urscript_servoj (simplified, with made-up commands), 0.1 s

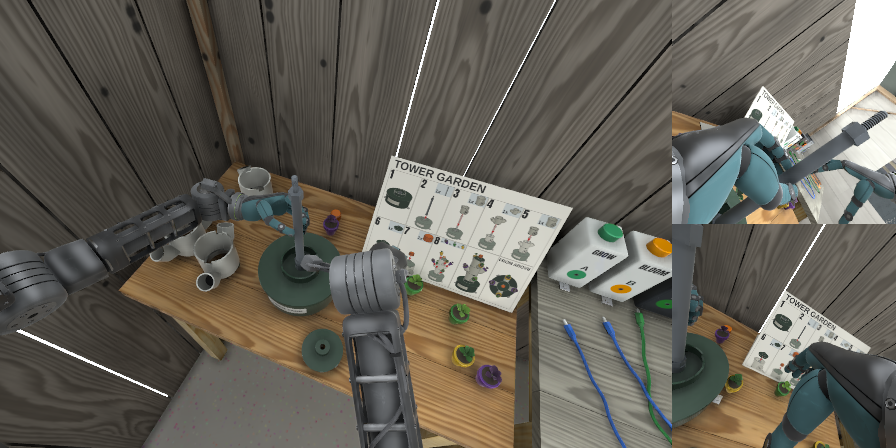R joints 13 14 -35 118 -3 -90 37, 480 -84 251, 0 0 -100, 100 0 0, 96, tips 15 -12 123, 21 106 124, 4 106 125, -13 107 122. L joints 12 22 -16 73 120 -64 -12, 513 115 243, -30 -95 0, -95 30 -1, 18, tips 16 -30 124, 22 -63 125, 5 -63 125, -13 -62 122. Torso joints 492. Base. Camera 202 -142 779, 54 28 -79, 52 -85 5
right: servoj([0.2193, 0.2486, -0.6022, 2.0666, -0.0498, -1.5791, 0.6435])
right: rq_move(0)
right: set_thumb([0.015, -0.012, 0.123])
right: set_index([0.021, 0.106, 0.124])
right: set_middle([0.004, 0.106, 0.125])
right: set_ring([-0.013, 0.107, 0.122])
left: servoj([0.2094, 0.3878, -0.2736, 1.2703, 2.0975, -1.1126, -0.2040])
left: rq_move(208)
left: set_thumb([0.016, -0.030, 0.124])
left: set_index([0.022, -0.063, 0.125])
left: set_middle([0.005, -0.063, 0.125])
left: set_ring([-0.013, -0.062, 0.122])
set_torso([0.492])
set_base([0.000, 0.000, 0.0000])

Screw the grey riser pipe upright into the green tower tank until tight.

left: servoj([0.2088, 0.3889, -0.2730, 1.2726, 2.0966, -1.1125, -0.2021])
left: rq_move(153)
left: set_thumb([0.016, -0.016, 0.124])
left: set_index([0.022, -0.077, 0.125])
left: set_middle([0.005, -0.077, 0.125])
left: set_ring([-0.013, -0.078, 0.122])
set_base([0.000, 0.000, 0.0002])
